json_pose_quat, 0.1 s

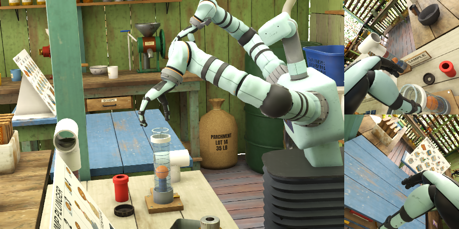R 492 -277 362, 0 0 -100, 100 0 0, 81, tips 13 -10 103, 18 89 104, 3 90 105. L 579 445 255, 0 -1 -100, -80 -60 0, 68, tips 13 1 105, 18 -80 105, 4 -79 105. Base. Camera 481 1836 601, 3 -97 -23, -100 -3 -4
{"right": {"position": [0.492, -0.277, 0.362], "rotation": [0.000, -0.707, -0.707, 0.001], "gripper": 0.081, "thumb": [0.013, -0.010, 0.103], "index": [0.018, 0.089, 0.104], "middle": [0.003, 0.090, 0.105]}, "left": {"position": [0.579, 0.445, 0.255], "rotation": [0.002, 0.896, -0.445, 0.002], "gripper": 0.068, "thumb": [0.013, 0.001, 0.105], "index": [0.018, -0.080, 0.105], "middle": [0.004, -0.079, 0.105]}, "base": [0.000, 0.000, 0.000]}

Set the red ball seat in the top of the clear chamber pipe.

{"right": {"position": [0.493, -0.277, 0.362]}, "left": {"position": [0.598, 0.425, 0.227], "rotation": [0.002, 0.916, -0.400, 0.001], "thumb": [0.013, 0.002, 0.104]}}
